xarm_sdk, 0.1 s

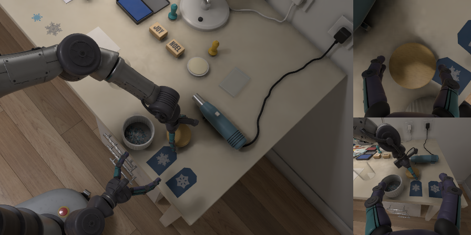R 358 137 154, 57 75 -34, 80 -60 -1, 82, tips 0 -47 96, 8 46 97, -8 46 97. L 454 276 22, 33 -9 -94, -26 -97 0, 82, tips 0 47 96, 8 -46 97, -8 -46 97. Camera 355 -37 902, 10 38 -92, 99 5 12
right.set_servo_cartesian([357.8, 137.1, 154.4, -178.7, -70.2, 51.6])
right.set_gripper_position(833)
right.move_thumb(0.0, -46.7, 96.0)
right.move_index(7.6, 45.9, 96.9)
right.move_middle(-7.6, 46.4, 96.9)
left.set_servo_cartesian([454.4, 276.3, 22.3, 179.8, -19.9, -14.9])
left.set_gripper_position(842)
left.move_thumb(0.0, 47.5, 96.0)
left.move_index(7.6, -46.0, 96.9)
left.move_middle(-7.6, -46.4, 96.9)

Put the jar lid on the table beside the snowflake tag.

right.set_gripper_position(834)
right.move_index(7.6, 46.2, 97.2)
right.move_middle(-7.6, 46.7, 97.2)
left.set_servo_cartesian([454.1, 276.5, 25.1, 179.8, -19.9, -14.9])
left.set_gripper_position(839)
left.move_thumb(0.0, 47.0, 96.0)
left.move_index(7.6, -46.1, 96.9)
left.move_middle(-7.6, -46.5, 97.0)
